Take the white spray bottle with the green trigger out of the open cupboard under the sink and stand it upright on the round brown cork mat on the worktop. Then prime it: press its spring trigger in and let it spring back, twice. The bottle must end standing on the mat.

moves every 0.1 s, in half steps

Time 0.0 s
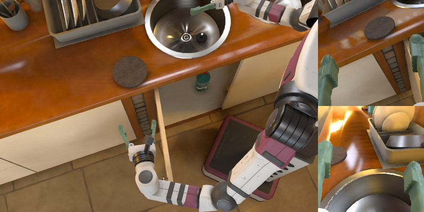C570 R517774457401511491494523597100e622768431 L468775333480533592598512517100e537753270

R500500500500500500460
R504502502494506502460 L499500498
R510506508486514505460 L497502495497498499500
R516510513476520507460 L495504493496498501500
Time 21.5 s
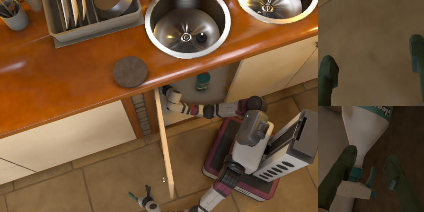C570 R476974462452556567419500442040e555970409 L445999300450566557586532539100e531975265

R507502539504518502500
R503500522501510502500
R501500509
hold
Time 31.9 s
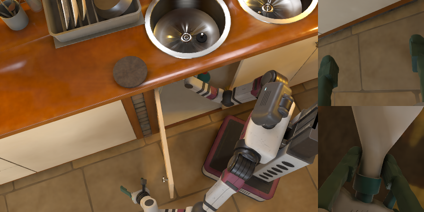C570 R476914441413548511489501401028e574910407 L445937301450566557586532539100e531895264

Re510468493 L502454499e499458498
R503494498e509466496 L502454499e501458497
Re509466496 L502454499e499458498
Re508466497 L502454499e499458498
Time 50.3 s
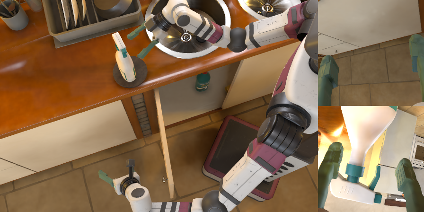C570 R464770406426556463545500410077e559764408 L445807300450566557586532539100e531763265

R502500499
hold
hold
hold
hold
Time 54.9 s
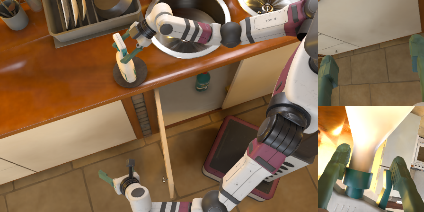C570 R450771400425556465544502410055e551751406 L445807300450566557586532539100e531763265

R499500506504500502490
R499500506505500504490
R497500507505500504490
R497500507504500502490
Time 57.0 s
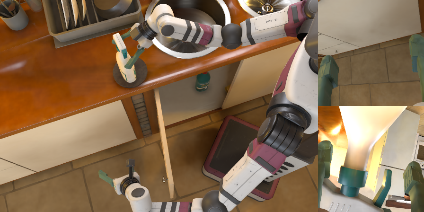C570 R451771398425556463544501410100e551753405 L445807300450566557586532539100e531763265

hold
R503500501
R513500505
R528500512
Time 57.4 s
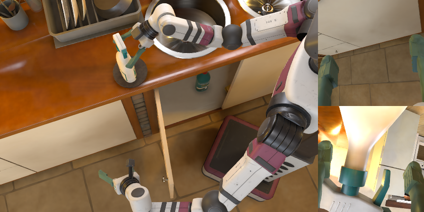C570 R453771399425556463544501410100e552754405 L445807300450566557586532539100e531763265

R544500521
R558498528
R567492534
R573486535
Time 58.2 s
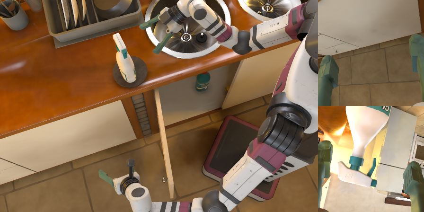C570 R477766411425555464544501410100e564770408 L445807301450566557586532539100e531763265

hold
R501500502
hold
hold
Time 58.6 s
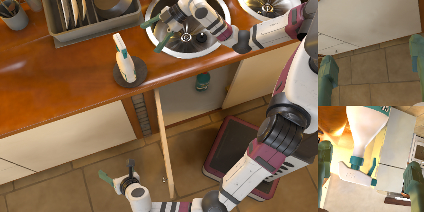C570 R478766411425556463544500410100e565770409 L445807300450566557586532539100e531763265

hold
hold
hold
hold
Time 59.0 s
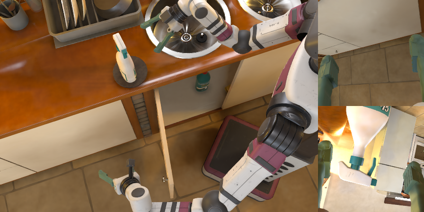C570 R478766411425556463544500410100e565770409 L445807300450566557586532539100e531763265

hold
hold
hold
hold
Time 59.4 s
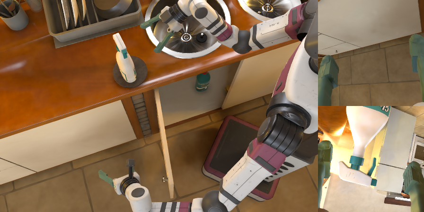C570 R478766411425556463544500410100e565770409 L445807300450566557586532539100e531763265

done
